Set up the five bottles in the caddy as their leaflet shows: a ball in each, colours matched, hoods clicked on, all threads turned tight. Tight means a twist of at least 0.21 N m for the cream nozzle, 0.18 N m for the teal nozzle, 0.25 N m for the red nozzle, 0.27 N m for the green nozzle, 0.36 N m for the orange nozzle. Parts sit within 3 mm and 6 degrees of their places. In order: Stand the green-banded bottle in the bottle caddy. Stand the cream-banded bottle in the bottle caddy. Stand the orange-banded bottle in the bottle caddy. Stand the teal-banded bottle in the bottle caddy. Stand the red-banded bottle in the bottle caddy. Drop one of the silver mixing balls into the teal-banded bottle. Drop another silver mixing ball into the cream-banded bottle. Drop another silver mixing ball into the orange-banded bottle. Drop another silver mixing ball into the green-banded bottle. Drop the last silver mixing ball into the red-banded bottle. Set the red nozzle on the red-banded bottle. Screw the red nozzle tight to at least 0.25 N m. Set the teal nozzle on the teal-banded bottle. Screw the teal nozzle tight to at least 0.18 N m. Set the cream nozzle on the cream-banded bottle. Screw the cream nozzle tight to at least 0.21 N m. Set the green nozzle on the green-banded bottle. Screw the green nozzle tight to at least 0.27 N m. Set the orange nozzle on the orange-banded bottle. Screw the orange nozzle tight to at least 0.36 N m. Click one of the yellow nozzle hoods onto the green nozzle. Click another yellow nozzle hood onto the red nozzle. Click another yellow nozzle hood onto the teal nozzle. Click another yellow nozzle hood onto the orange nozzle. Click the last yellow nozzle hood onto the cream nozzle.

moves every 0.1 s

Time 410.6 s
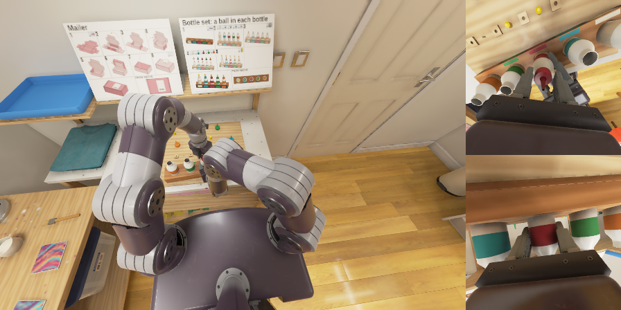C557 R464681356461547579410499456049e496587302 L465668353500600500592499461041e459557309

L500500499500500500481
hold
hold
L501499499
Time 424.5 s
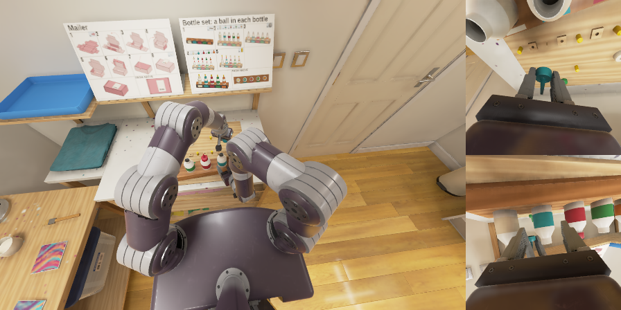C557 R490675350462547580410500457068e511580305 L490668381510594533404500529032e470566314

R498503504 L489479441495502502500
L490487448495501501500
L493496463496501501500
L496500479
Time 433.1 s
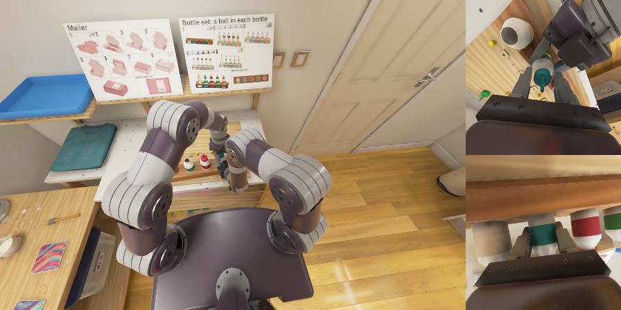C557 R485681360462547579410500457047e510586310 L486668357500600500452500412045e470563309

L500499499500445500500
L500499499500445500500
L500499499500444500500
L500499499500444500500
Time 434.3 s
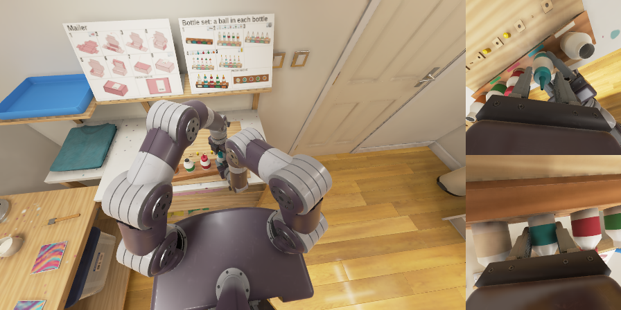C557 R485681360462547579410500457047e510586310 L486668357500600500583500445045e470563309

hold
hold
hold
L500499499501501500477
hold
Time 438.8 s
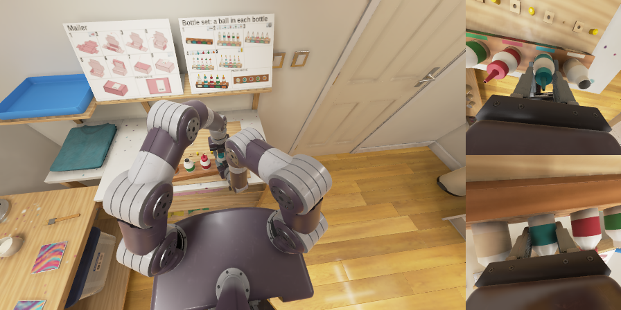C557 R485681360462547579410500457047e510586310 L486668358500600500596500529041e470563310

L500500499501442500500
L500500499501442500500
L500499499500442499500
L500499499500442499500
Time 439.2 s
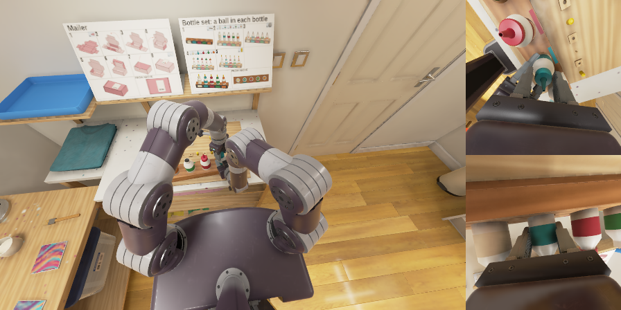C557 R485681360462547579410500457047e510586310 L486669358500600500538500592041e470563310

L500499499500442500500
L500499499499442500500
L500499499499442500500
L500499499500443500500
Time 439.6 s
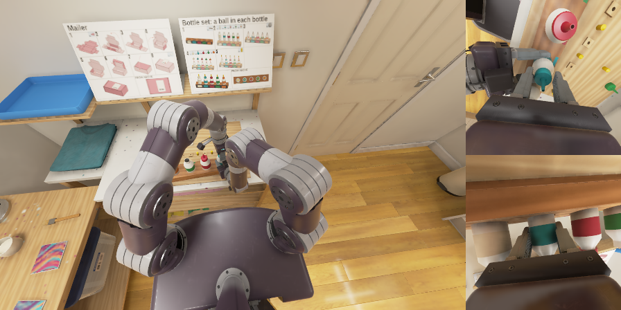C557 R485681360462547579410500457047e510586310 L486669358500600500452500588041e470563310

L500499499500442500500
L500499499500441499500
L500499499500442499500
L500499499500443500500
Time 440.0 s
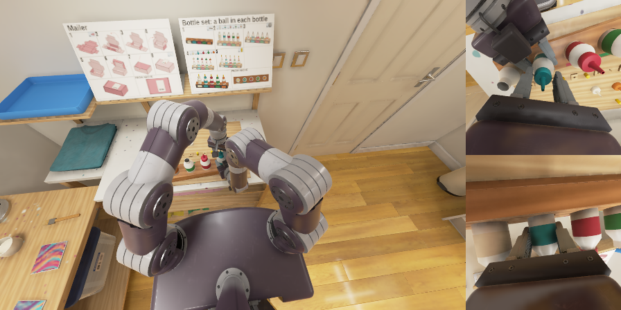C557 R485681360462547579410500457047e510586310 L486668358500600500402500518041e470563310

L500499499500443500500
L501499499500442500500
L500500498500442499500
L500500499500442499500
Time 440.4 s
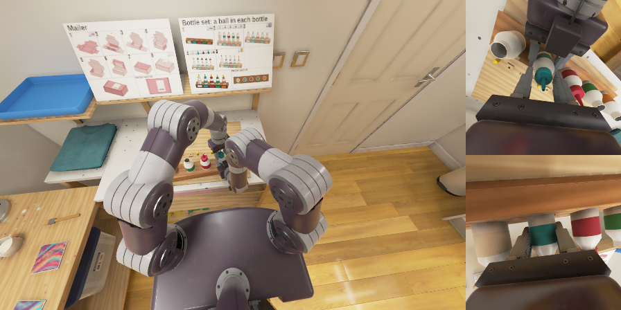C557 R485681360462547579410500457047e510586310 L486669357500600500424500435041e470563310

L500499499500443500500
L500499499500442500500
L500499499500442500500
L500499499500443500500
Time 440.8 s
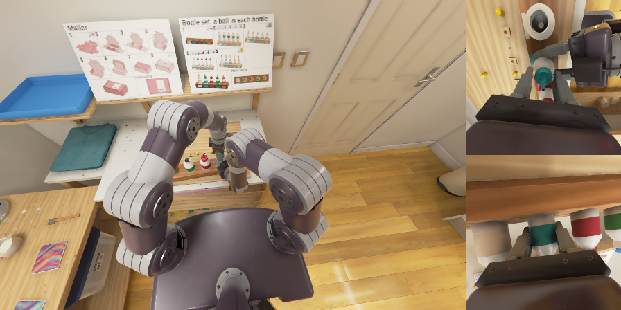C557 R485681360462547579410500457047e510586310 L486669358500600499502499400041e470563310

L500499499500443499500
L500499499500442499500
L500499499500446500500
L500499499500467501500
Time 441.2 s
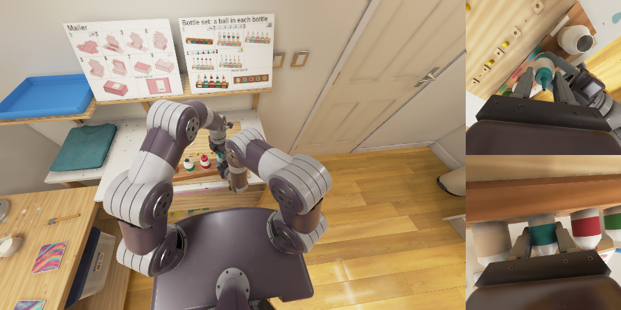C557 R485681360462547579410500457047e510586310 L486668358501600500577499437041e470563310

L501499499500489500500
hold
hold
L499500499501500500481
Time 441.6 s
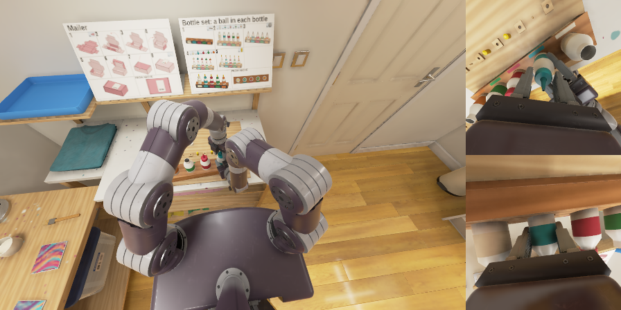C557 R485681360462547579410500457047e510586310 L486668358501600500583499445041e470563310

hold
L500499499
hold
L500499499500505501500
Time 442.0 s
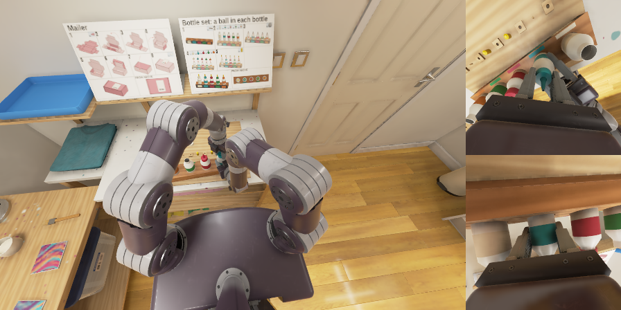C557 R485681360462547579410500456047e510586310 L486669358501600500583500445031e470563310

L500499499500525501500
L500499499500546501500
L500499499500555501500
L500499499500558500500
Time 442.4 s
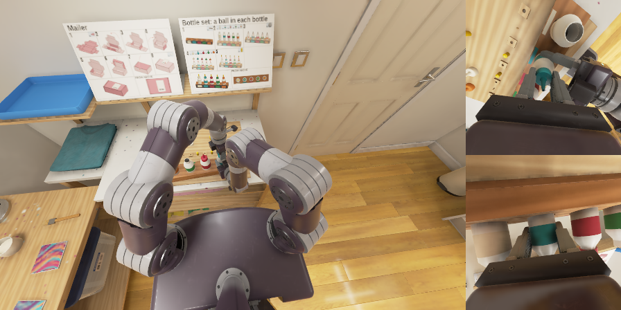C557 R485681360462547580410500457047e510586310 L486669358500600500539500408031e470563310

L499499499500559500500
L499499499501558501500
L500499499501558501500
L500499499501558501500
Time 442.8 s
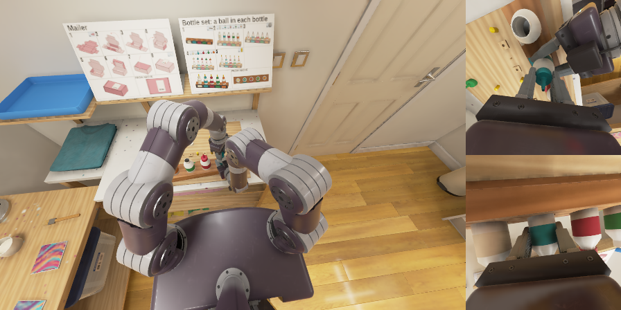C557 R485681360462547580410500457047e510586310 L486669358501600500453500412031e470563310

L500499499501558501500
L499499499501559501500
L499499499501558501500
L500499499500558501500
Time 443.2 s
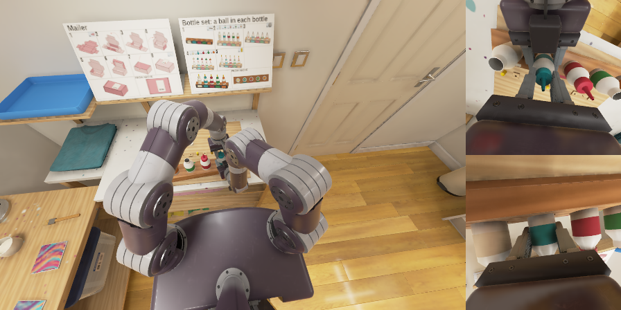C557 R485681360462547580410500456047e510586310 L486669357501600500402501481031e470563310

L500499499500557501500
L500499499501558501500
R500500499 L500499499501558501500
L499499499501558501500
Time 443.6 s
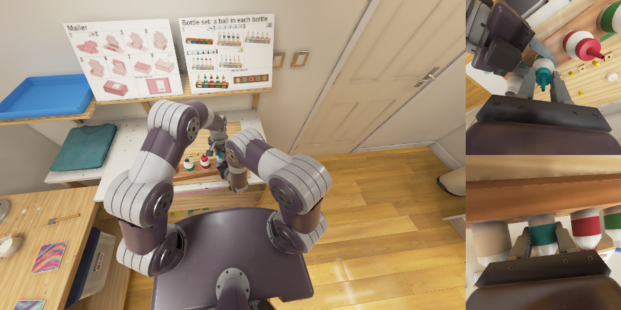C557 R485681360462546580410500457047e510586310 L486669357500600500423500563031e470563310

L499499499501559500500
L500499499501558500500
L500499499501558501500
L500499499501558501500
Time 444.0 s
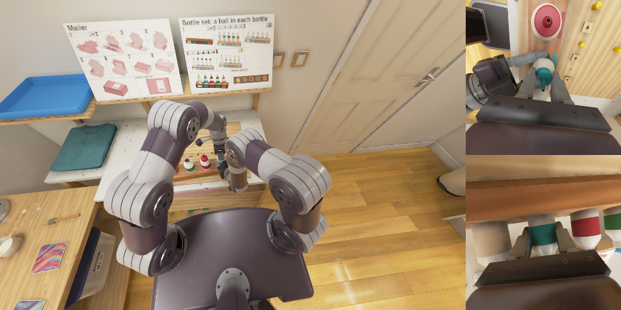C557 R485681360462547580410500457047e510586310 L486669357500600499501501600031e470564310

L500499499501557501500
L500499499501557500500
L500499499501559500500
L500499500501559500500
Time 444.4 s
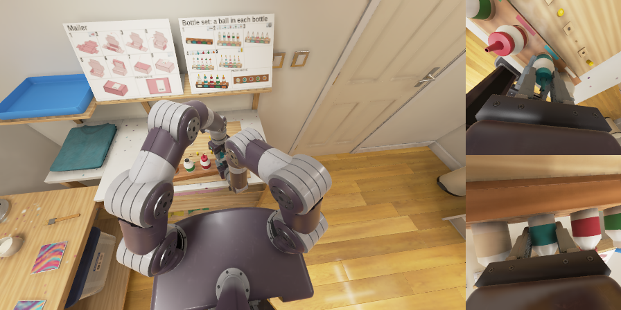C557 R485681360462547580410500457047e510586310 L486669357500600499578500562031e470564310

L500499500501558500500
L500499499501554500500
L500499499501533500500
L500498499501511500500
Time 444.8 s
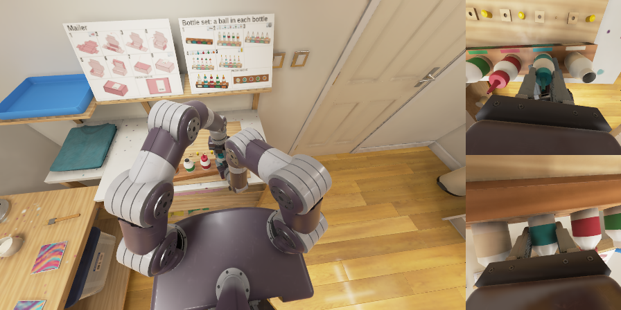C557 R485681360462547580410500457047e510586310 L486669357500600500600500495031e470564310

hold
hold
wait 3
L500498500
hold
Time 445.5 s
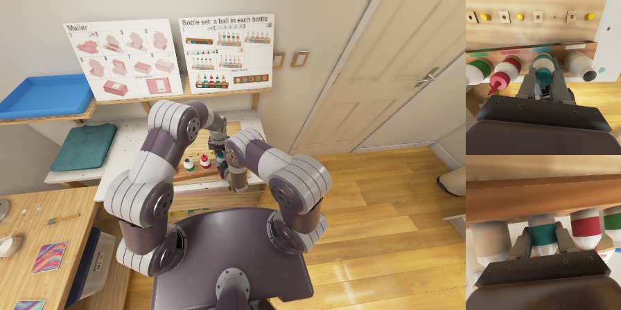C557 R485681360462547580410500457047e510586310 L486669357500600500600500494031e470564310

hold
L500498500501500500510
hold
hold
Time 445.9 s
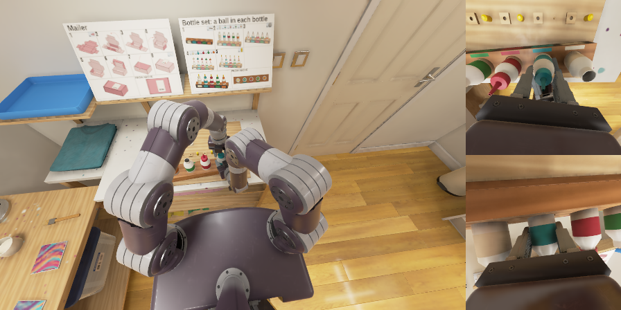C557 R485681360462547580410500457047e510586310 L486669358500600500600500493041e470563310

hold
L500499498500487500500
L500499498500464500500
L500500499500449500500
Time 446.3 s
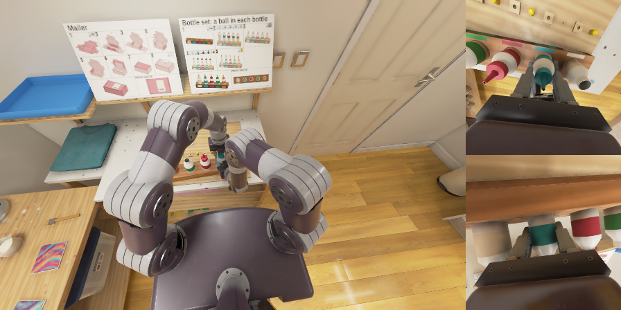C557 R485681360462547580410500457047e510586310 L486669358500600500596500529041e470563310

L500500499499444500500
L500499499499442500500
L500499499500443500500
L500499499500457500500
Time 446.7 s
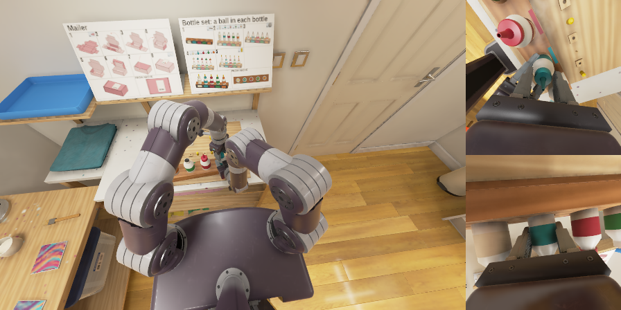C557 R485681360462547580410500457047e510586310 L486669358500600500542500591041e470563310

L500499499500480500500
L500499499500495500500
hold
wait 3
L500500499
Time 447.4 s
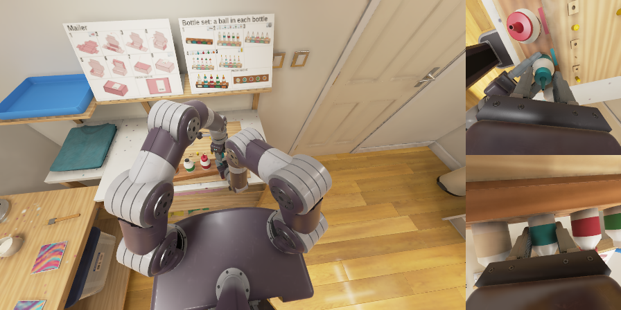C557 R485681360462547580410500457047e510586310 L486669358500600500532500595041e470563310

hold
hold
hold
L500500499500500500481
